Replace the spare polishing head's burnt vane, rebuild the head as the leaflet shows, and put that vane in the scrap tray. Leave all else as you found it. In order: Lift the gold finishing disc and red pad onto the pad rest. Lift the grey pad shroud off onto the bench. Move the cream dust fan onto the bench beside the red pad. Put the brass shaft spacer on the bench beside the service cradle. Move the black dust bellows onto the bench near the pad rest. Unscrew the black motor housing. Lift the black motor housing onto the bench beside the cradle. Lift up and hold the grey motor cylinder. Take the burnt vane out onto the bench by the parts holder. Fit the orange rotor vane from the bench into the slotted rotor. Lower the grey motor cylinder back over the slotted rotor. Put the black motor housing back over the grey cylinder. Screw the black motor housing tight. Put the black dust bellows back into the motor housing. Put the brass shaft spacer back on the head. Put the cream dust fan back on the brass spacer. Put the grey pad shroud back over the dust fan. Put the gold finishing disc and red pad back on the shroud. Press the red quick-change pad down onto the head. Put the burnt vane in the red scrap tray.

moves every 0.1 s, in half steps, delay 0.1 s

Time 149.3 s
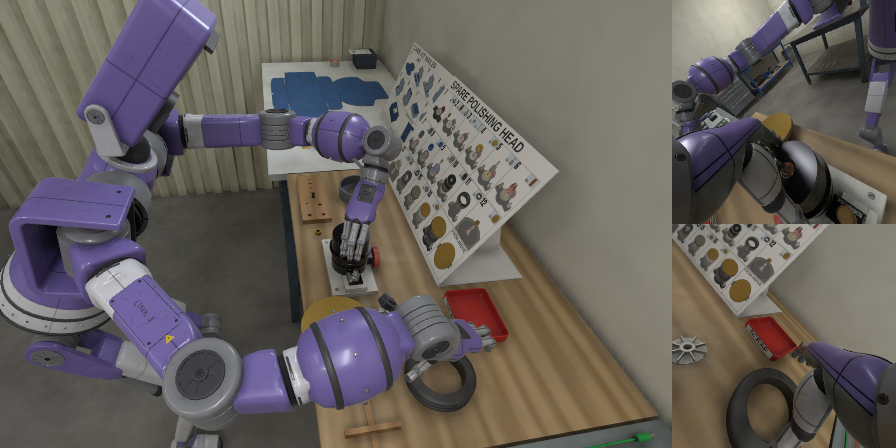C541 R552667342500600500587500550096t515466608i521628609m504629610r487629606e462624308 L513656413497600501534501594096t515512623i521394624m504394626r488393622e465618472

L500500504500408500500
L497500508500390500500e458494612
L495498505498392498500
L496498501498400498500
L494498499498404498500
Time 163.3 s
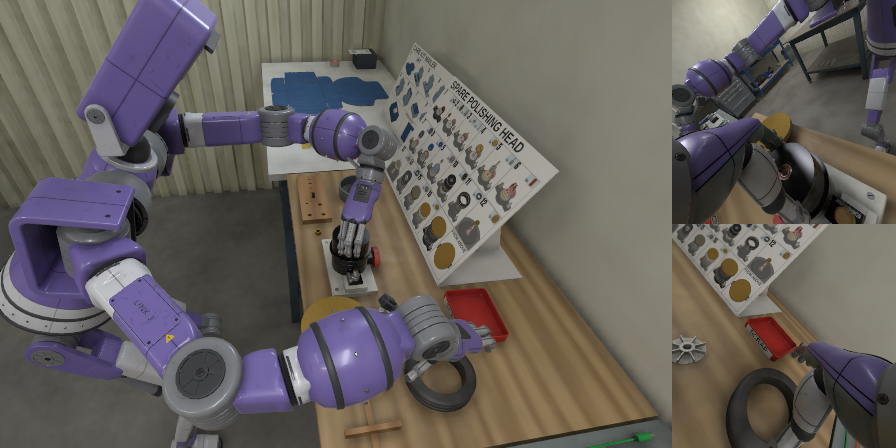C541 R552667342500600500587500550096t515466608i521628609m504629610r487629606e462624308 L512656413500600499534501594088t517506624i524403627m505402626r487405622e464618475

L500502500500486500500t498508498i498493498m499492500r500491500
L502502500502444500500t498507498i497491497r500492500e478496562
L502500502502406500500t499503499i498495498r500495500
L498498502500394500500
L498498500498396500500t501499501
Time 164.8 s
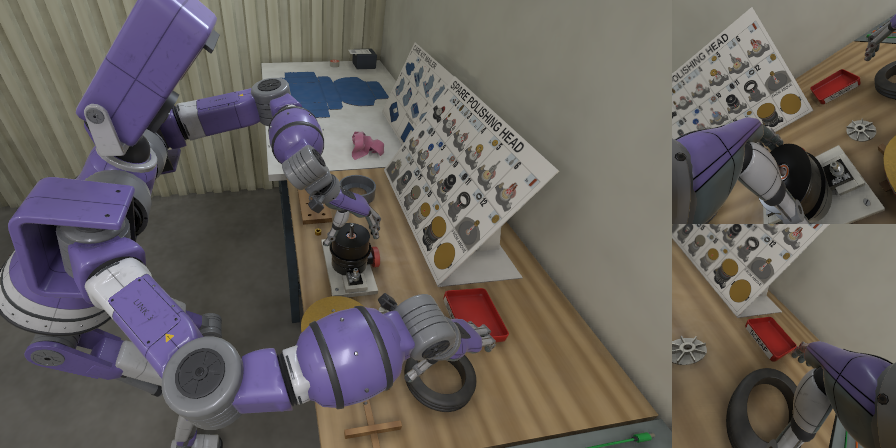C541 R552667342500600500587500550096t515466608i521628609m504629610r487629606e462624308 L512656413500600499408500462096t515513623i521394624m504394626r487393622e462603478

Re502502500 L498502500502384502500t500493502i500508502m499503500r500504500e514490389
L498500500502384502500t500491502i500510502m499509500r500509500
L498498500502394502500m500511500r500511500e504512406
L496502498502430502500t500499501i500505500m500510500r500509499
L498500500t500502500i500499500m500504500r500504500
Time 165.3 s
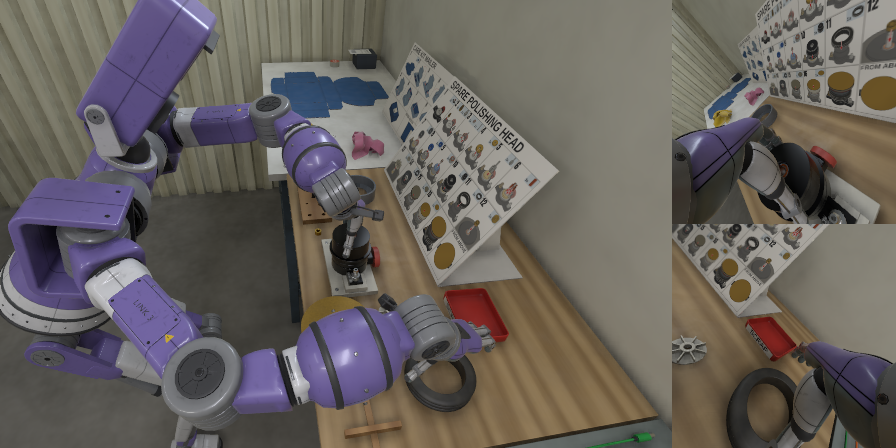C541 R552667342500600500587500550096t515466608i521628609m504629610r487629606e462624307 L512656413500600499480500402089t515507624i521402626m504402626r487403622e466603452

L498500500t500492502i499505501m500502500r500503500
Lt501472503i499515502m500507500
L498500498500500500500t502455500i499526501m500512500
Lt502455498i499528500m500515499
Lt501457497i499529500m500517499r500501500
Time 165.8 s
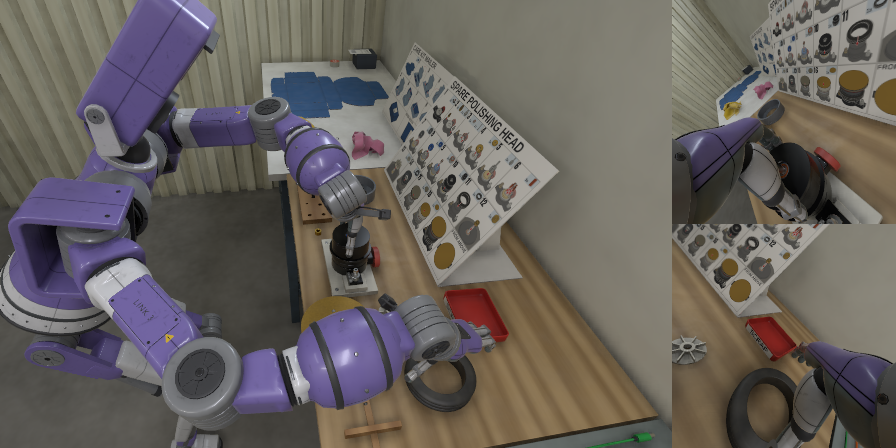C541 R552667342500600500587500550096t515466608i521628609m504629610r487629606e462624307 L512656413501600500485500401081t516499626i521403626m504403626r487407622e466604449

L500500500500510500500
L500500500500550500500
L500500502500592500500e496476578
L500500502500614500500
L502500502500618500500e483474605
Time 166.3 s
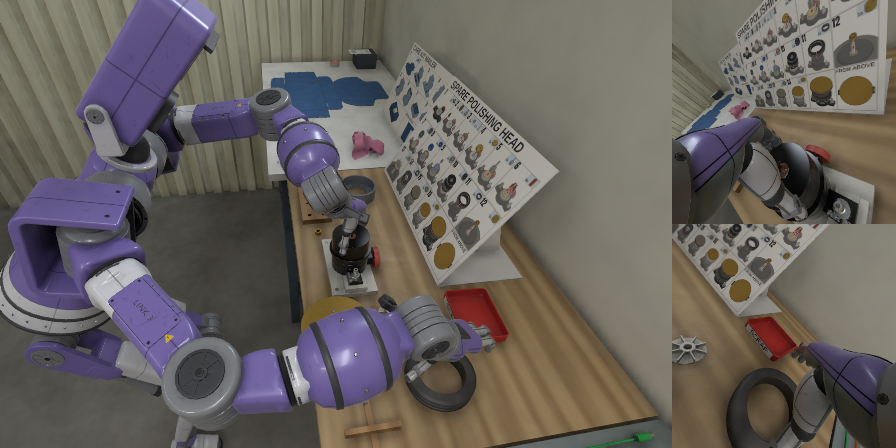C541 R552667342500600500587500550096t515466608i521628609m504629610r487629606e462624308 L512656413501600500445501417080t516498626i521404626m503404626r487408622e466601457

L502500502498618502500
L502500502498620502500
L504500502498616500500e469510601
L504500500498614500500
L506500501498608500500
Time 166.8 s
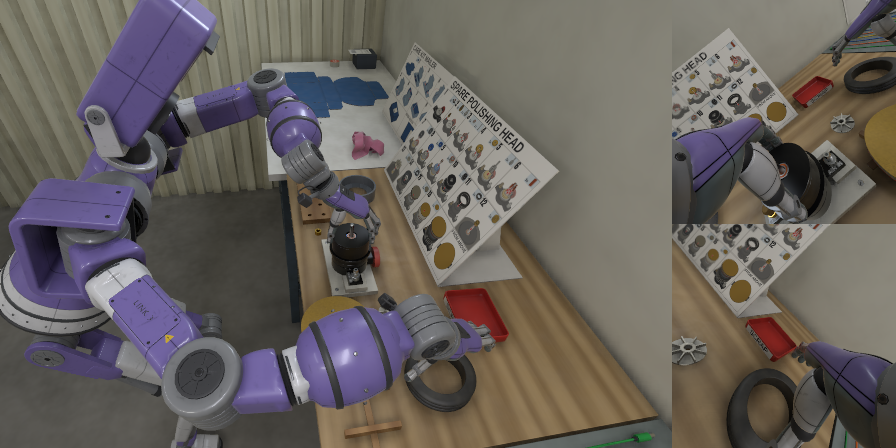C541 R552666342500600500587500550096t515466608i521628609m504629610r487629606e462624307 L511656413500600500400500505080t516499626i521404626m503404626r487408622e460599483

Re500498500 L506500501498604500500t500458497m502516499e478518552
L506500501498596500500
L506500499500594500500
L506500497500592502500
L506500497500596502500e522572472
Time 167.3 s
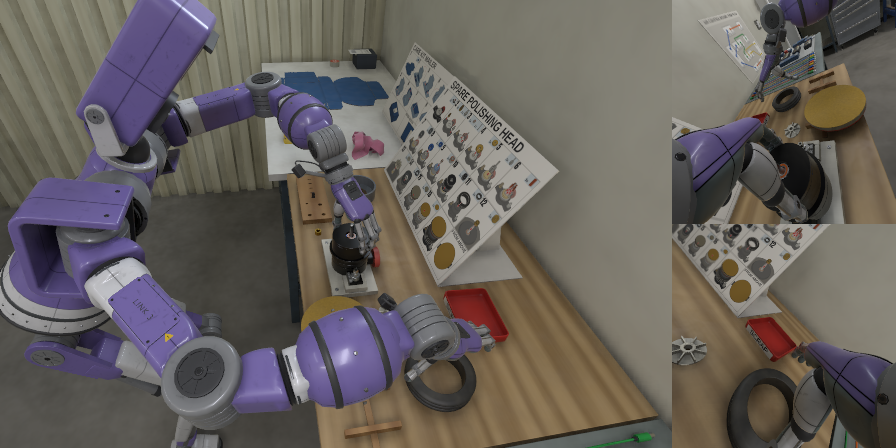C541 R552667342500600500587500550096t515466608i521628609m504629610r487629606e462624307 L511656413501600501434500575080t516500626i521405626m504405626r487408622e455605495

L506500497498600502500t498463498i499523500m500513499
L506500497500608502500t498484501i499510501m500505500
L505500495500610500500t499500500i500499500m500499500
L503500494500580502500t498501500m500498500r500499500
L503498494500536502500t497500500i500498500m500497500r500497500
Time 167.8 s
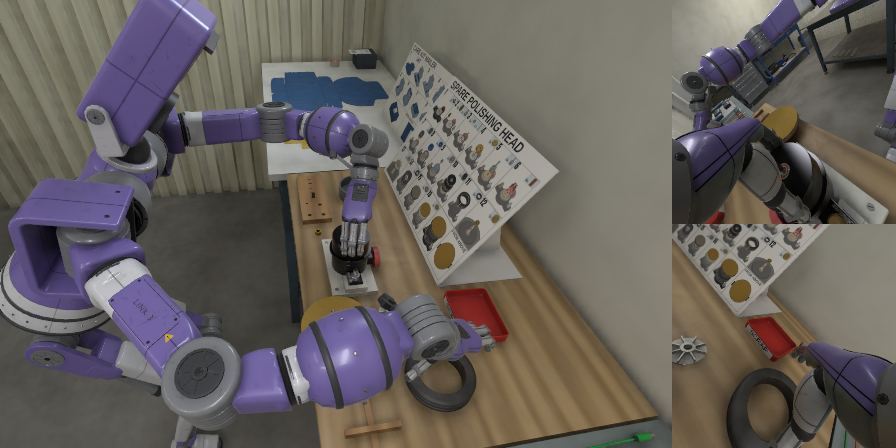C541 R552667342500600499587500550096t515466608i521628609m504629610r487629606e462624307 L512656413501600499527500596084t519503625i522404626m504404626r487408622e462618481

Lt497499500i500497500m500497500r500496500
Lt498501500i500495500m500495500r500494500
Lt497504499i499493499m500492500r500491500
L500500498502470500500t497506498r500492500
L502502500502426500500t497505498i499497499r500493500e473494575
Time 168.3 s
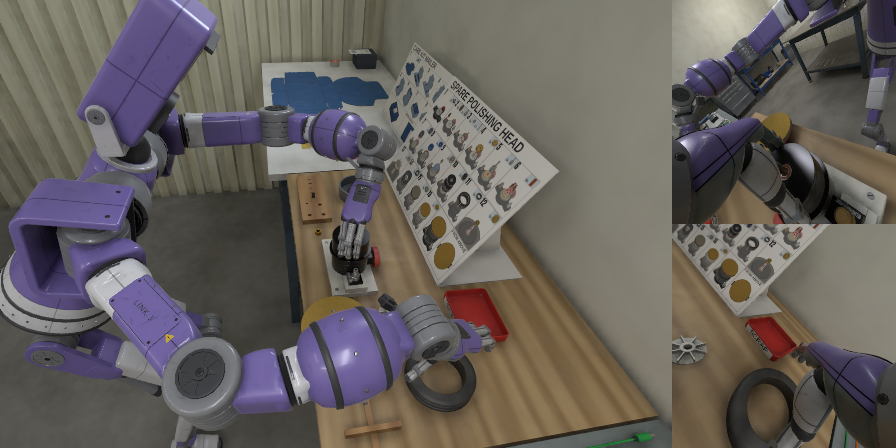C541 R552667342500600500587500550096t515466608i521628609m504629610r487629606e462624307 L512656413500600500533500595096t516509624i522396625m504396626r487399622e464618476

L500502504500398500500t498504498
L498498502498392500500t500502500
L498498500496396500500
L500498498496404500500e480456534
L500500500498406500500
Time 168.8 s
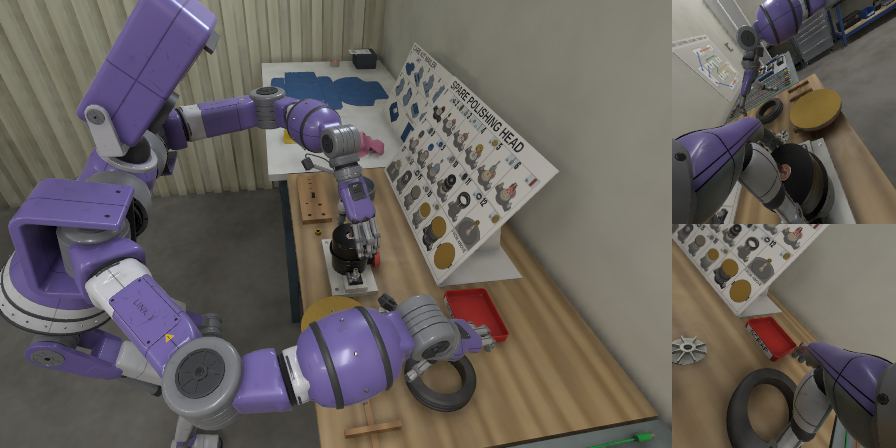C541 R552667342500600500587500550096t515466608i521628609m504629610r487629606e462624307 L512656413501600501449500586096t514513622i521395624m504394626r487394622e457613493

L498500500500404502500e503470488
L500500498498400502500
L500500498498392500500
L502500498500388500500e531476429
L500500498502384500500
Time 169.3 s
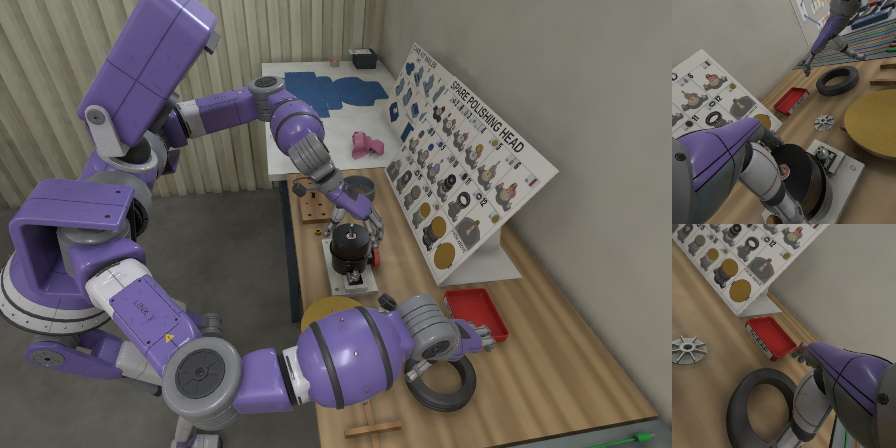C541 R552667342500600500587500550096t515466608i521628609m504629610r487629606e462624307 L512656413500600499401500515096t515513623i521395624m504394626r487394622e458606490

L500500500502382500500
L500500500502382500500e529496393
Re500496500 L500500500502382502500e518486387
L498500500502382502500t500491502i500505501m500505500r500505500e510484388
L498500500502382502500t500486502i500511501m500511500r500511500
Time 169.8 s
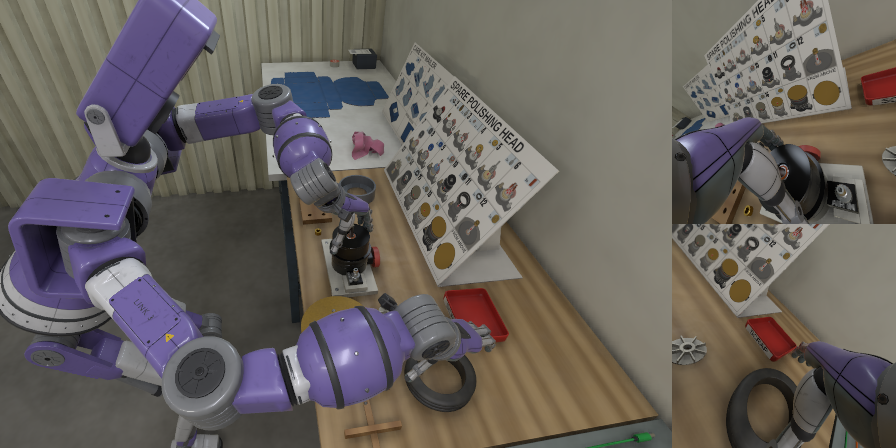C541 R552667342500600500587500550096t515466608i521628609m504629610r487629606e462624307 L512656413501600499437499422096t515513623i521395624m504394626r487394622e465602465

L498500498502408502500t500492502i500509501m500511500r500511500
L496502500502454502500t501501501m500504500r500504500
L498502500t502494503i500504501r500503500
Lt502475504i499514502m500506500
Lt501457501i499524502m500512500
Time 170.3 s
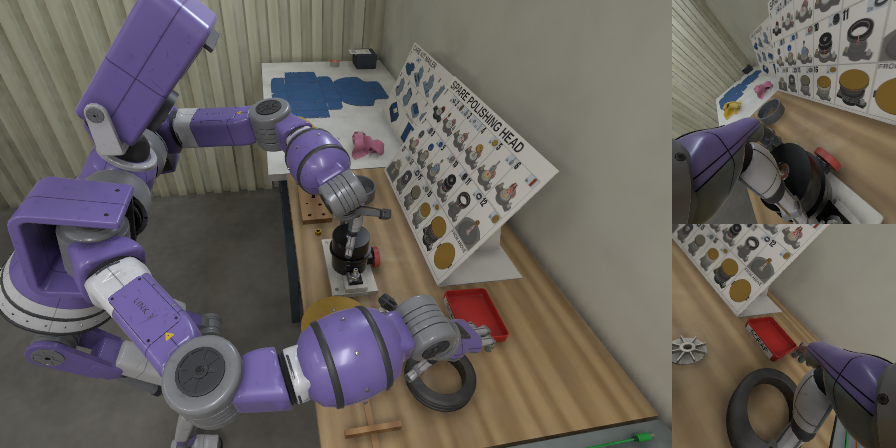C541 R552667342500600500587500550096t515466608i521628609m504629610r487629606e462623307 L512656413500600500485500401087t514505625i521403625m505402626r487405622e466604449

Lt501454498i499528501m500515500
Lt501457497i499530500m500516499r500501500
L500502502500524500500t501459497e499486522
L500502502498568500500i499531500m500517499
L500500502498602500500
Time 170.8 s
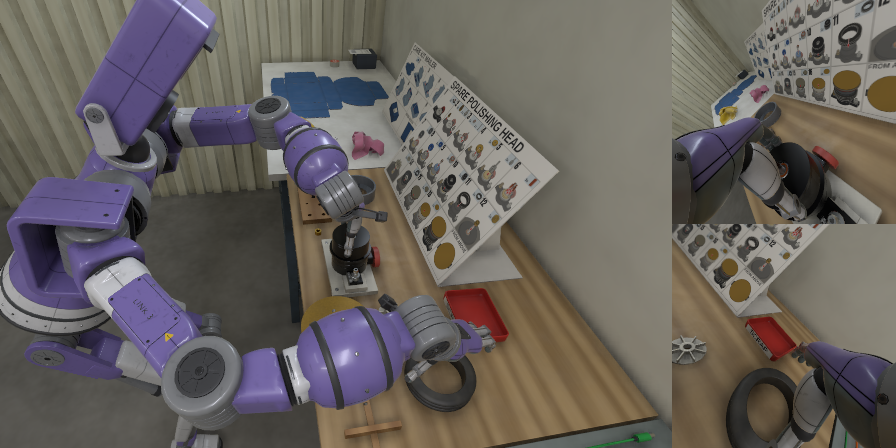C541 R552667342500600500587500550096t515466608i521628609m504629610r487629606e462623307 L512656413500600501473501404080t515498626i521403626m504403625r487407622e466603450

L500500502498616500500e487472603
L502500502498618500500
L502500502500620502500
L504500502500618502500e473506603
L504500500498616502500
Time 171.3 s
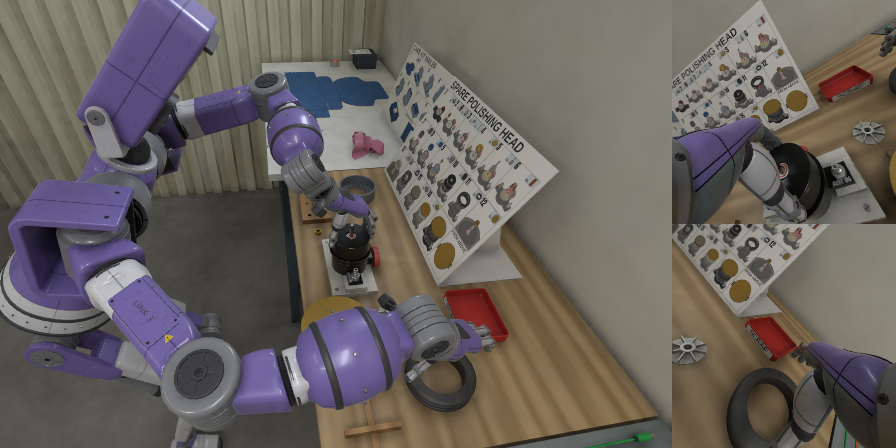C541 R552667342500600500587500550096t515466608i521628609m504629610r487629606e462624307 L511656413500600501404501473080t514499626i520404626m504404625r487407622e463598474

L504500500498614502500e467518589
L504500500498608502500t500458497i500528500m501514500
Re500502500 L504500500498600502500e480516544
L506500499498594502500
L506500499498592502500
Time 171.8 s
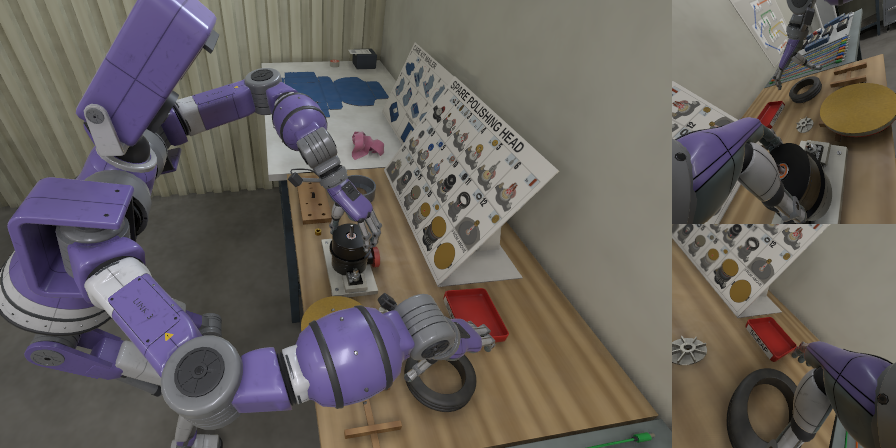C541 R552667342500600500587500550096t515466608i521628609m504629610r487629606e462623307 L511656413501600501422500562080t514500626i521405626m505404626r487407622e456602493

L506500497500594502500e514560488
L506500497500596502500e522572466
L506500497500590502500
L504500497500556502500
L503498494500522502500t496457497m500512499
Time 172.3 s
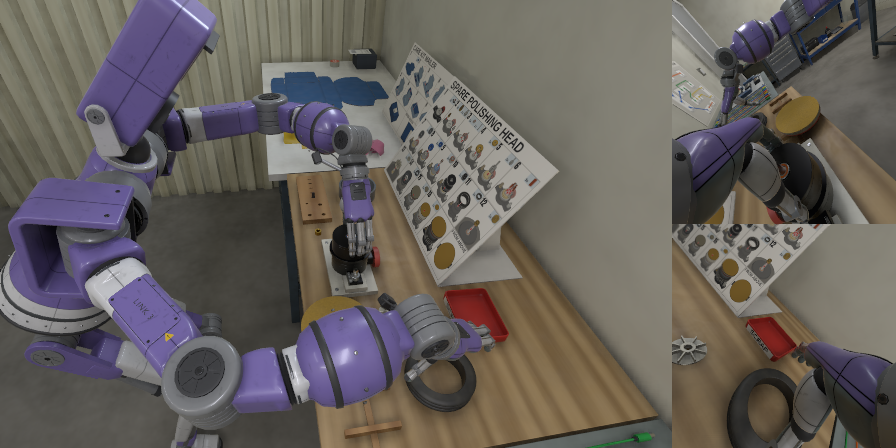C541 R552667342500600499587500550096t515466608i521628609m504629610r487629606e462624307 L512656414501600499489501599080t518501626i521405626m505405626r487407622e459616490

hold
Lt492457497i500527500
L503500494502516500500
L502500496502558500500
L503500494500582500500t491457497
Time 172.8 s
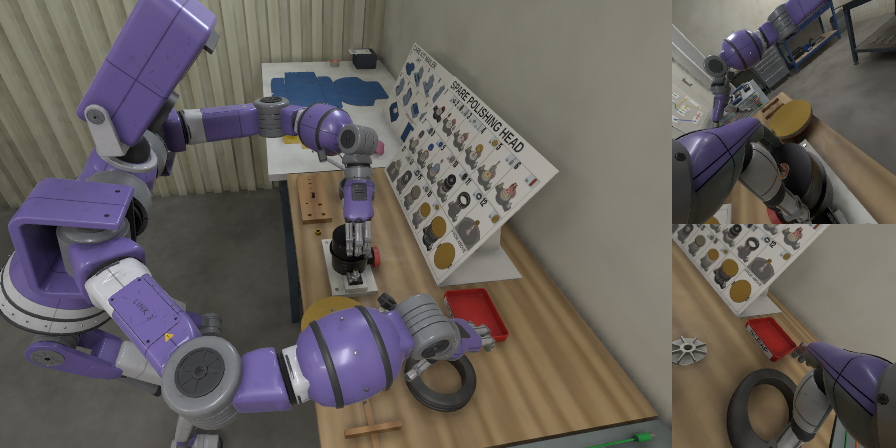C541 R552667342500600499587500550096t515466608i521628609m504629610r487629606e462624307 L512656414500600500500500600080t518500626i521405626m504405626r487407622e460617487

L503500494500560500500
L503498494500526500500t488458497m502512500
Lt483458496
Lt481458496i502528500m503511500
Lt489472500i501518501m502507500
Lt497494501i500504501m500502500
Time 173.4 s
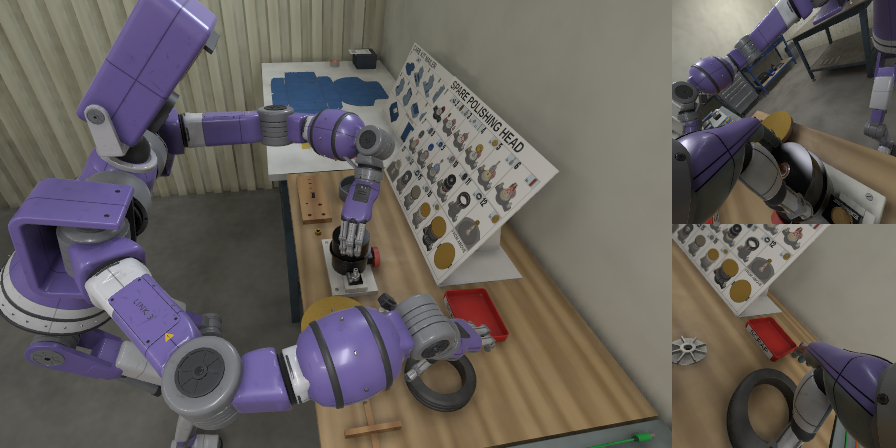C541 R552667342500600500587500550096t515466608i521628609m504629610r487629606e462624307 L512656414500600499531501595079t523500626i520405626m503406626r487407622e464618477

Lt500501500i500499500m500499500r500499500
Lt499501500i500499500m500498500r500498500
Lt498500500i500498500m500497500r500497500
Lt498500500i500497500m500497500r500497500
Lt495503499i500493499m500491500r500491500
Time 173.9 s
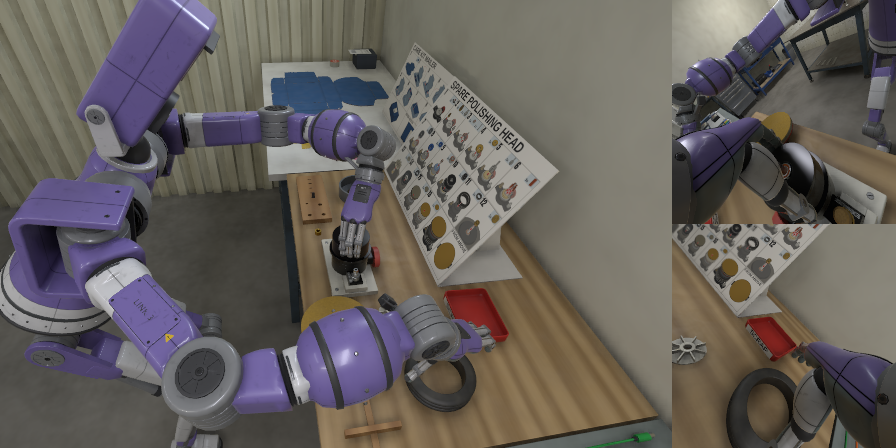C541 R552667342500600500587500550096t515466608i521628609m504629610r487629606e462624307 L512656413501600499533501594086t525504625i520403626m503404626r487405622e464618476

Lt492506499i501494499m500491500
Lt489507498i501495499r500492500
Lt491506497m501497499
Lt497502499
Lr500499500
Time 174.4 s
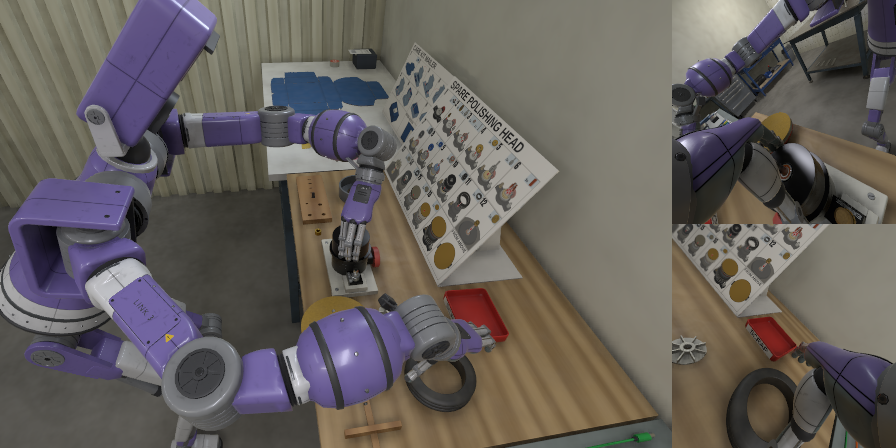C541 R552667342500600500587500550096t515466608i521628609m504629610r487629606e462624307 L512656413500600499534501594096t513513622i520396625m503394626r487394622e464618476

Lt502499501
hold
hold
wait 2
L500502500502454500500e484496548
L500502500502408500500
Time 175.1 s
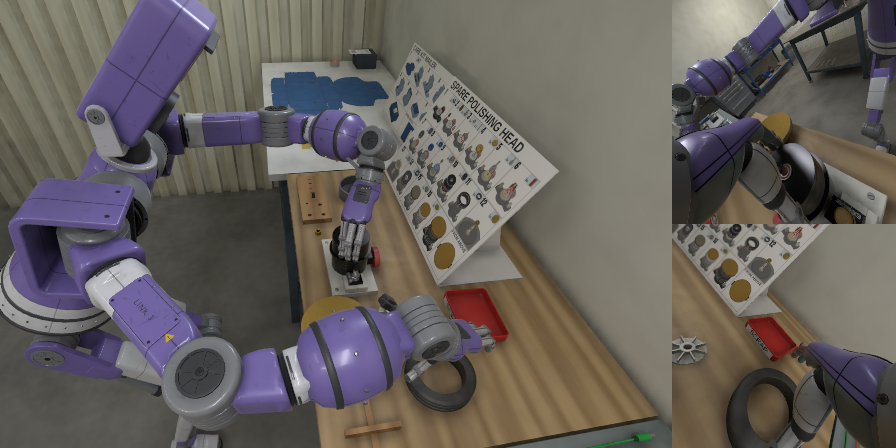C541 R552667342500600500587500550096t515466608i521628609m504629610r487629606e462624307 L512656413500600500532500595096t515512623i520396625m504394625r487393622e464618476

L498500504500390500500
L498498502498392500500e465466574
L500498498498400500500
L500498498498406500500
L498500498498406500500e495492507
